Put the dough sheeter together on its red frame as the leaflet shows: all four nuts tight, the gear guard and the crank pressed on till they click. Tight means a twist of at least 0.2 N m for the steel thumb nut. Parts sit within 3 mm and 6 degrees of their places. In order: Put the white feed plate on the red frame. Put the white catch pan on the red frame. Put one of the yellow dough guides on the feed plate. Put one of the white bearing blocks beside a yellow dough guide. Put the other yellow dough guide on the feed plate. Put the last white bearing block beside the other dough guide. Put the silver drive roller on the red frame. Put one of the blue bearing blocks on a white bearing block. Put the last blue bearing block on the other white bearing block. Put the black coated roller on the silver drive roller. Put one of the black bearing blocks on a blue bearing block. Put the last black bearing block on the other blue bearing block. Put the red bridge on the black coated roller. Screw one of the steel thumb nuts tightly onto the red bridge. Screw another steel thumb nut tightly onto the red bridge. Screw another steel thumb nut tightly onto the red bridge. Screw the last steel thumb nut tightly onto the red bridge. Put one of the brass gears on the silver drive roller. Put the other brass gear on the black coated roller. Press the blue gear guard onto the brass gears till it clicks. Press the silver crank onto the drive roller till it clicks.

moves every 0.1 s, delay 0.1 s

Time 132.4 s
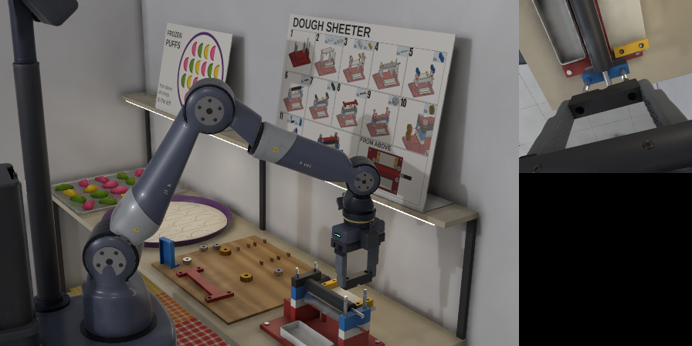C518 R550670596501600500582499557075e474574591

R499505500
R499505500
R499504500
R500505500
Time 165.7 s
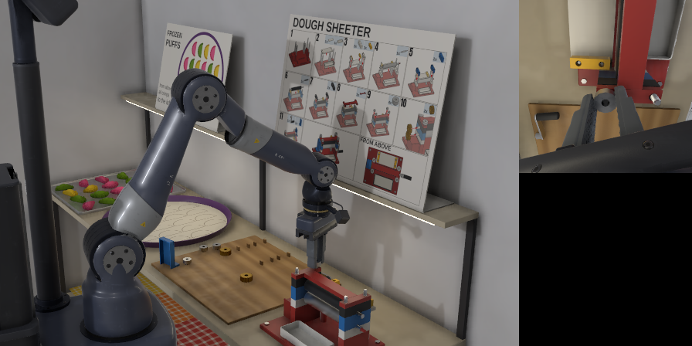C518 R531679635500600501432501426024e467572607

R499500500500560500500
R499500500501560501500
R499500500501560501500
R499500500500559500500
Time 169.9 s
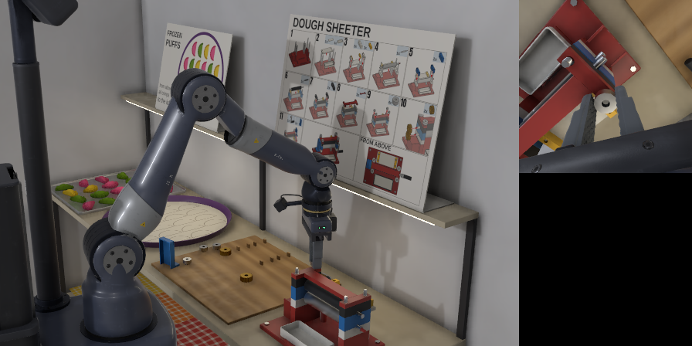C518 R531679635500600501483499599024e467572607

hold
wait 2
R500499500500525500500
R500499500500550500500
R500499499500560500500
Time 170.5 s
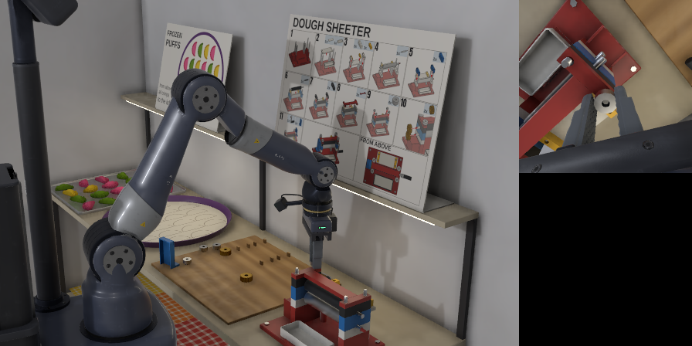C518 R531679635500600501496499600023e467572607

R500499499500560500500
R500499499500561500500
R500499499500559501500
R500499499500560501500
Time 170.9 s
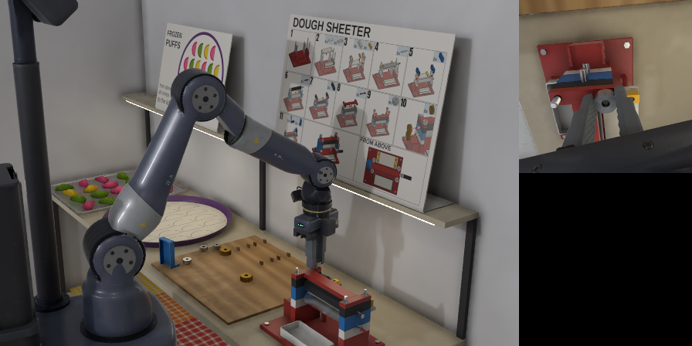C518 R531679635501600501575499566023e467572607

R500500499500560501500
R499500499500559501500
R499500499500559501500
R499500499500560501500
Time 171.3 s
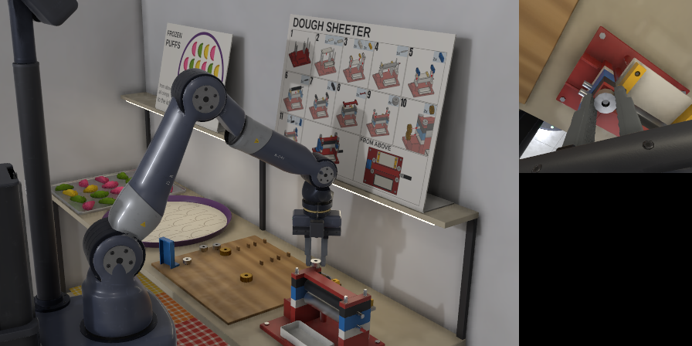C518 R531679635501600501598500482023e467572607

R499500499500560501500
R499500499500559501500
R499500499500560501500
R499500499500560501500
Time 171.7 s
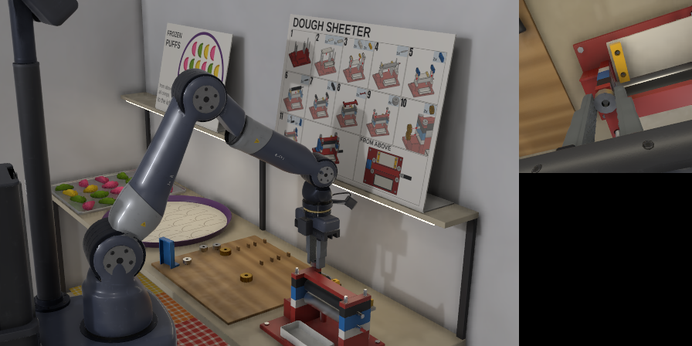C518 R531679635500600501548501412023e467572607

R499500499500561500500
R499500499500561500500
R499500500500561500500
R499500500501561500500
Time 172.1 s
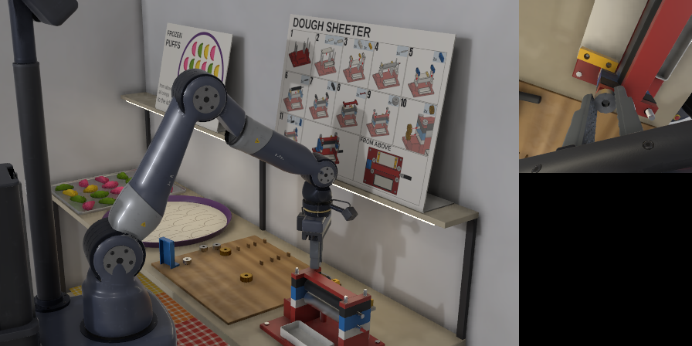C518 R531679635500600501462501408023e467572607

R499500500501560500500
R499500500500560501500
R499500500500559501500
R499500500500561500500
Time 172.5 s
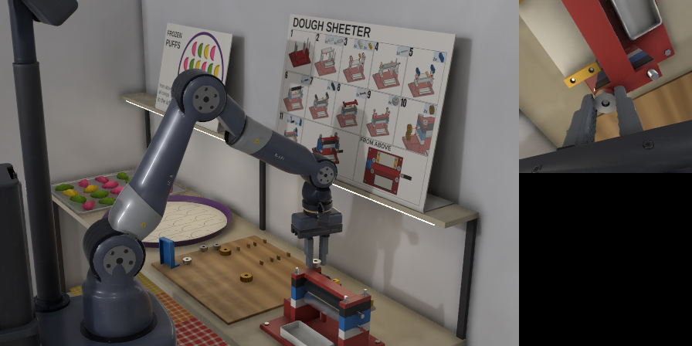C518 R531679634500600501404500473023e467572607

R499500500500561500504
R499499499500560500500
R499499499500556500510
R499499499500536500500
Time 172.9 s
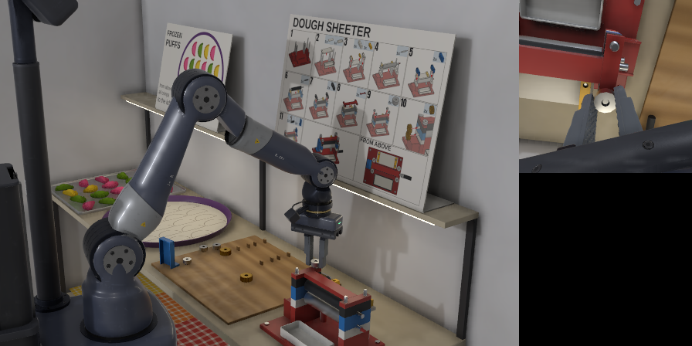C518 R531679635500600501426500567027e467572607

R500499500500514500500
hold
hold
R499500499
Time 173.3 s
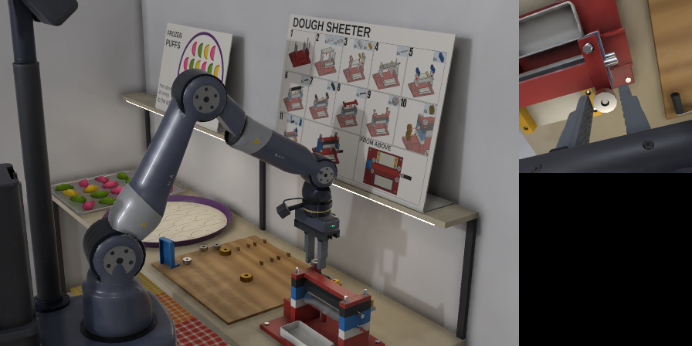C518 R531679635500600501442500582033e467572607

hold
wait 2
R500499499500475500500
R500499499500450500500
R500500499501442500500
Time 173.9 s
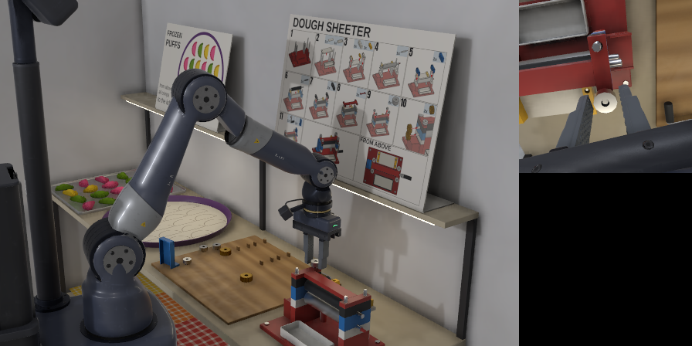C518 R531679635500600501417500556033e467572607

R499500500501441500500
R499499500500439499500
R499499499500440499500
R500499499500441500500
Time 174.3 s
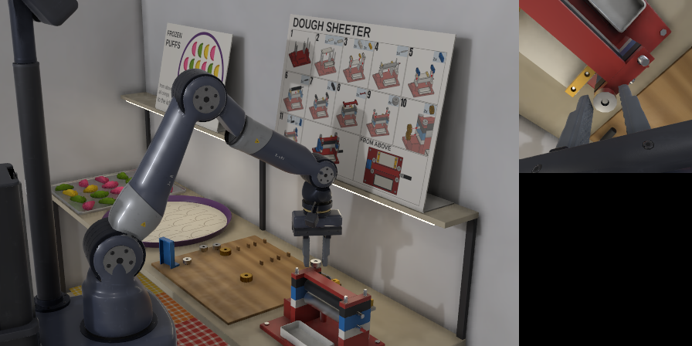C518 R531679635500600501402501481033e467572607

R500500499500441500500
R499500499500440499500
R499500499500440499500
R500499500500440500500
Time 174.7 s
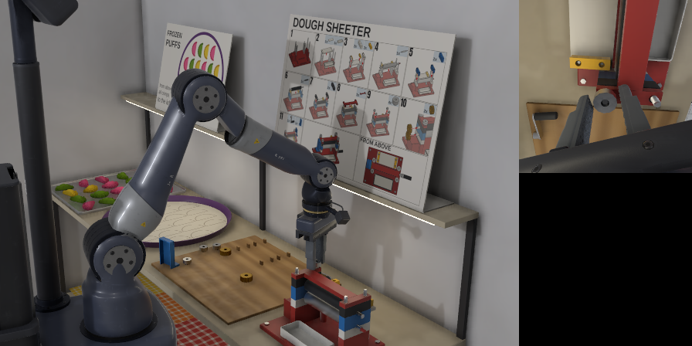C518 R531679634501600501453501412033e467572607

R500499500500440500500
R499499499500441500500
R499499499500439500500
R500499499500440500500
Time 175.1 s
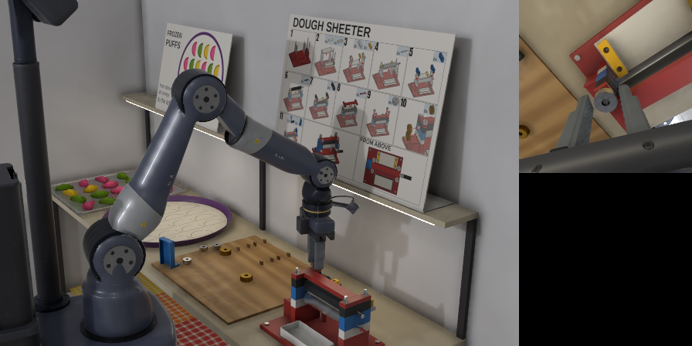C518 R531679635500600501550501413033e467572607

R500500499500440499500
R499500499500439499500
R499499500500441500500
R499499500500440500500
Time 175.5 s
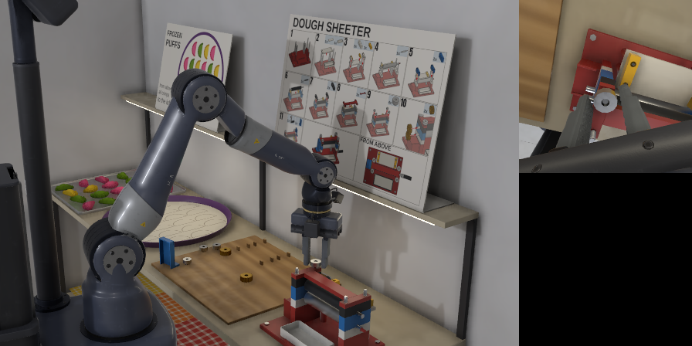C518 R531679635500600501597500474033e467572607

R500500499500440499500
R500500499500441499500
R499499499500440500500
R499499500500440500500
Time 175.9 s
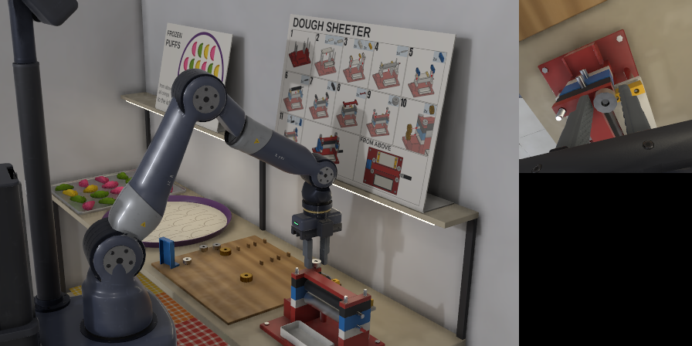C518 R531679635500600501581499558033e467572607

R500499499500439499500
R500500499500440499500
R499500499500443500483
R499499500500463500500
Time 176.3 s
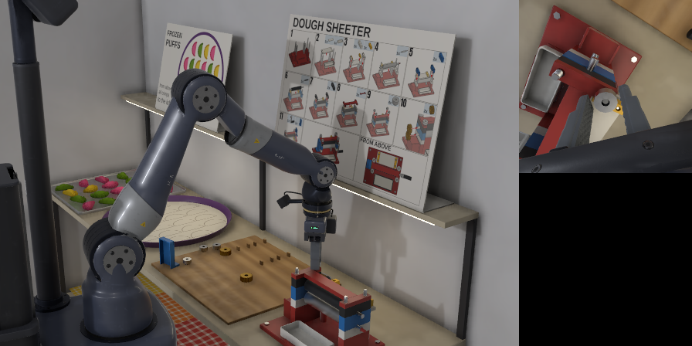C518 R531679635501600501505499600033e467572607

R500499500500486500500
hold
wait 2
R500499500501500500504
hold
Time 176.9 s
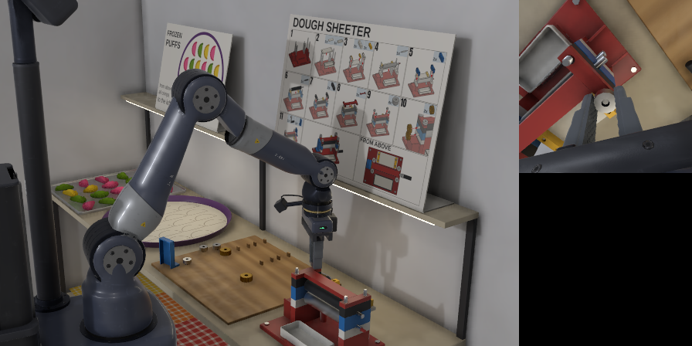C518 R531679635500600501482499598022e467572607

hold
R500499500500525500500
R500499500500550500500
R500499499500560500500
R500499499500560500500
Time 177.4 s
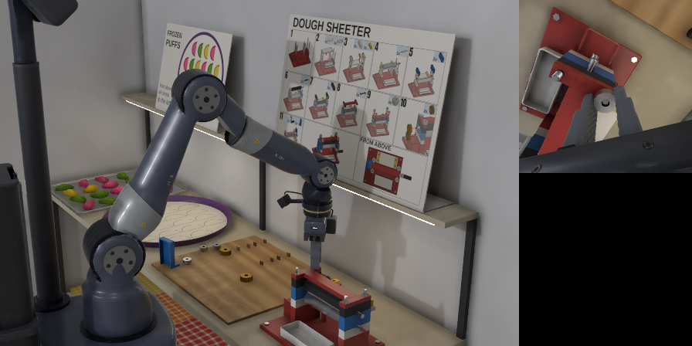C518 R531679635500600501528499596022e467572607

R500499499500562500500
R499499499500560500500
R499499499500560500500
R499499499500560501500
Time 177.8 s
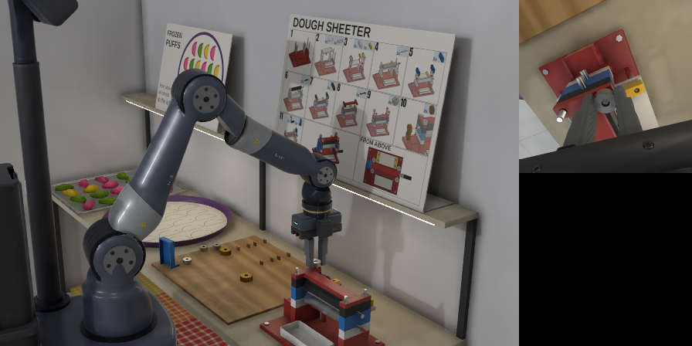C518 R531679635501600501593499536022e467572607

R499499499501559501500
R499499499501559501500
R499499499500560501500
R499499499500561501500
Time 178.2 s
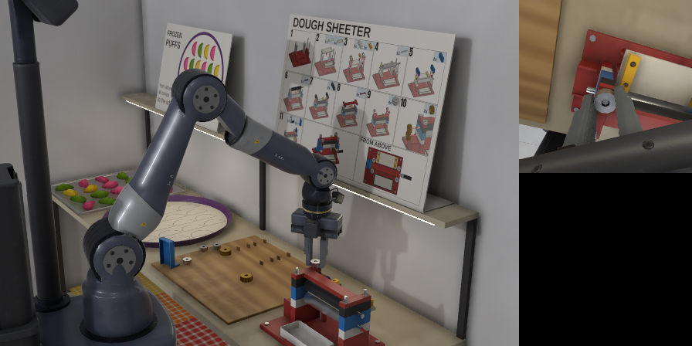C518 R531679635501600501587500451022e467572607

R499499499500561501500
R499499499500560501500
R499499499500560501500
R499500499500560501500
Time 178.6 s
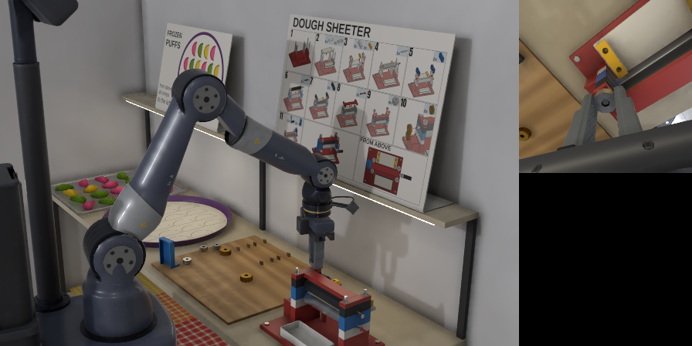C518 R531679635500600501515501401022e467572607

R499500500501559500500
R499500500501559500500
R499500500500559501500
R499500500501560501500
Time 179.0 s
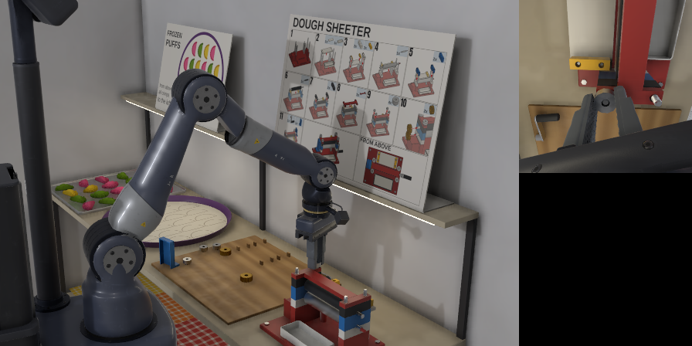C518 R531679635500600501425501434022e467572607

R499500500501560500500
R499500500500559500500
R499500500500560500500
R499500500500560501500
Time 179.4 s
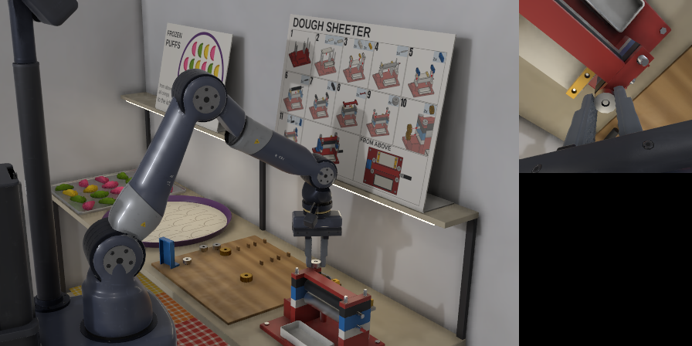C518 R531679635501600501400500507022e467572607

R499500500500560501500
R499500500500556500511
R499499500500537500500
R500499500501514500500
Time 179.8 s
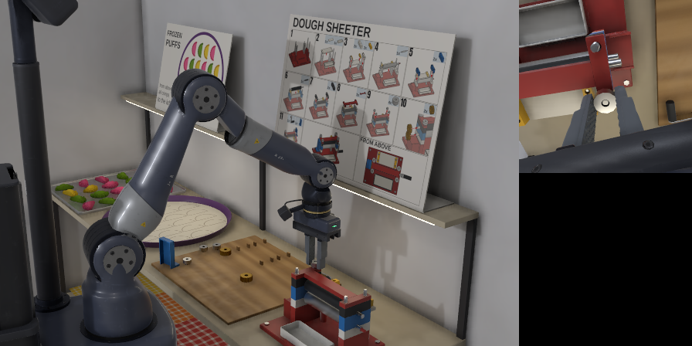C518 R531679635501600501438500578029e467572607

R500499499
R499500499500500500500
hold
R500499499
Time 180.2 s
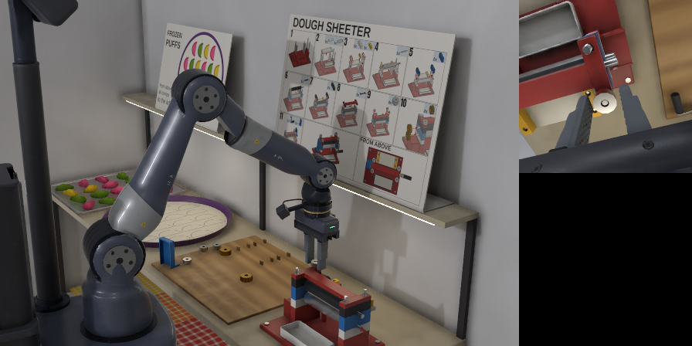C518 R531679635501600501443499582033e467572607

hold
hold
hold
R499500499500475500500
R499500499500451500500
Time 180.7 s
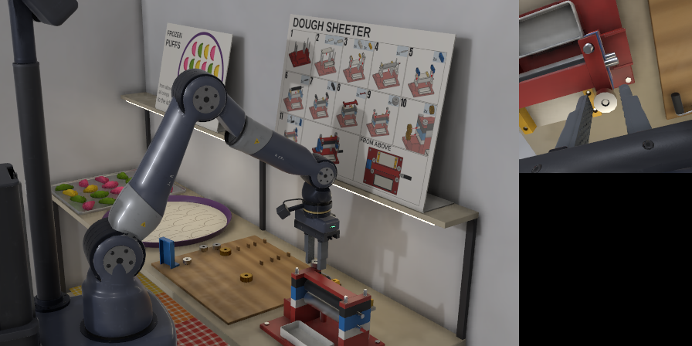C518 R531679635501600501443499582033e467572607

R499499500500442500500
R500499500500440499500
R500499499500440499500
R499500499500442500500
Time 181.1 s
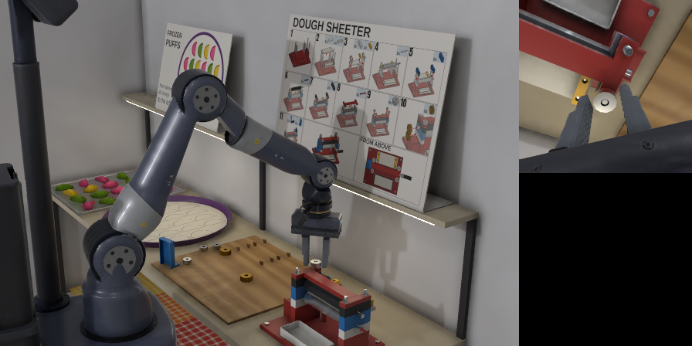C518 R531679635501600501400501504033e467572607

R499500499500441500500
R500499500500440500500
R500499499500441500500
R499500499500441500500
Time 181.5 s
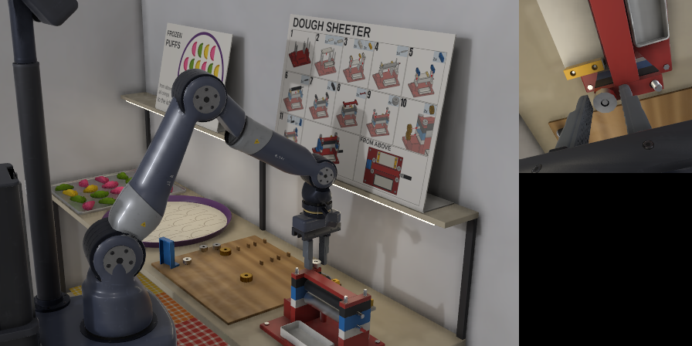C518 R531679635500600501426501433033e467572607

R499500499500440499500
R500499500501440499500
R500499500500441500500
R499499499500441500500
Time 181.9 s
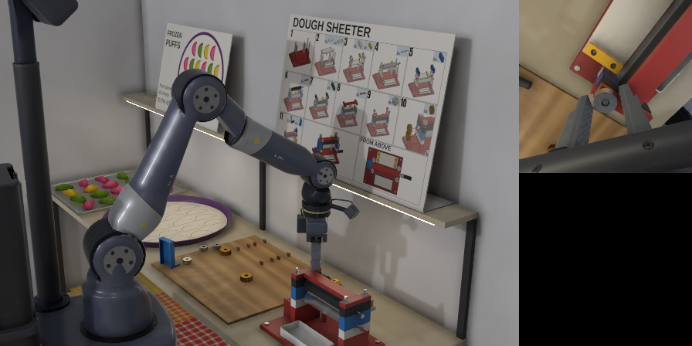C518 R531679635501600502516501401033e467572607

R499500499500440500500
R499500499500441499500
R500500499500441499500
R500499499500439499500
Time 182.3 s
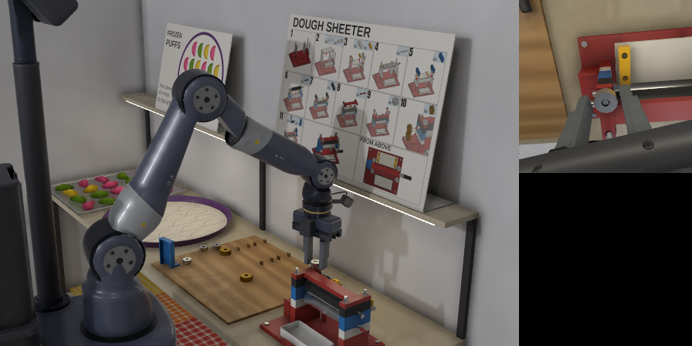C518 R531680635500600501587500450033e467572607

R500499499500441500500
R499499500500445500483
R499499500500464499500
R499500499500486499500
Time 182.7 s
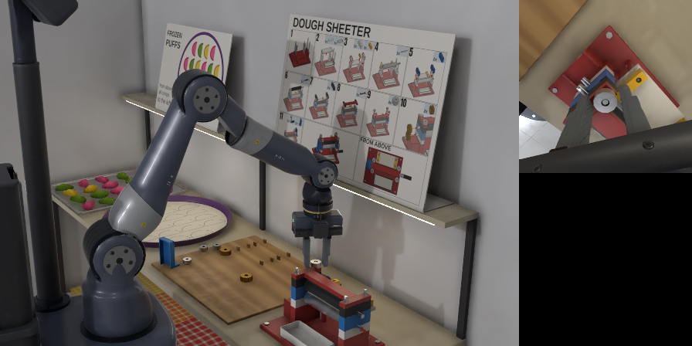C518 R531679635500600501596500530025e467572607

hold
hold
R499500499500522500492
R499500499500544501500
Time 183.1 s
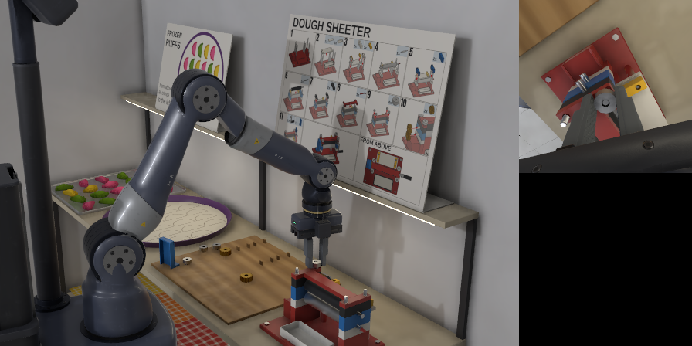C518 R531679635500600501594499535024e467572607

R499500499500552501500
R499500499500553501500
R499500499500553501500
R499500499500554501500
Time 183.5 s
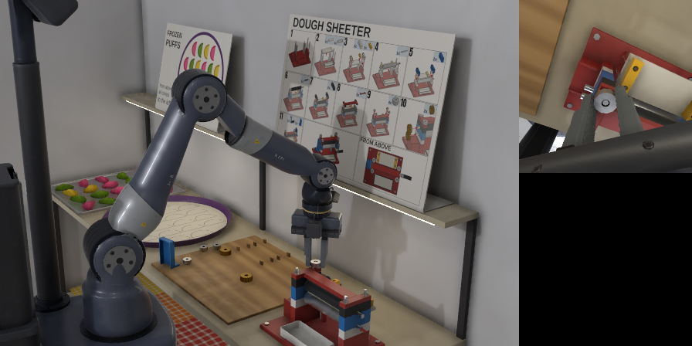C518 R531679635501600501594500466024e467572607

R499500499500554501500
R499500499500553501500
R499500499500554501500
R499500499501554500500
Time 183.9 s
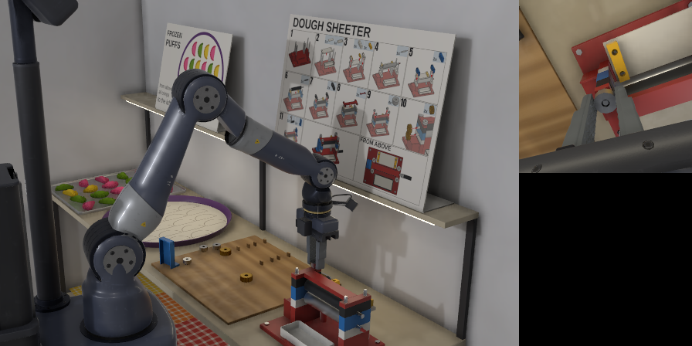C518 R531679635500600501531500405024e467572608

R499500499501552500500
R499500499501554501500
R499500500500554501500
R499500500500551500500
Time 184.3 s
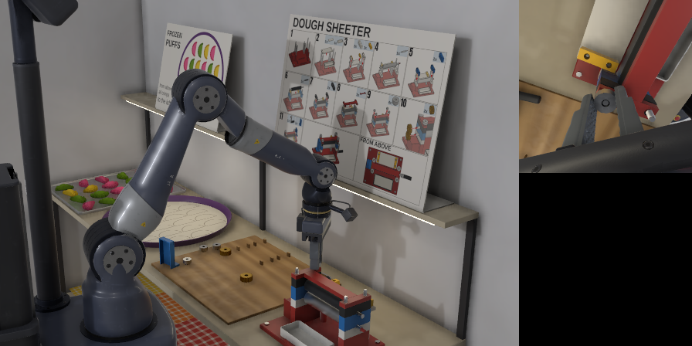C518 R531679635500600501455501411024e467572607

R499500500500545500500
R499500500500537500500
R500499499500533500500
R500499499500532500500
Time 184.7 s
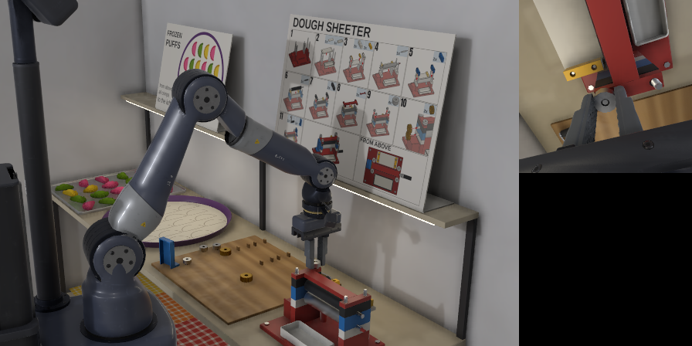C518 R531680635500600501414501450023e467572608

R500499499500532500500
R499499499500531500500
R499499499500523500500
R499499499500493500500
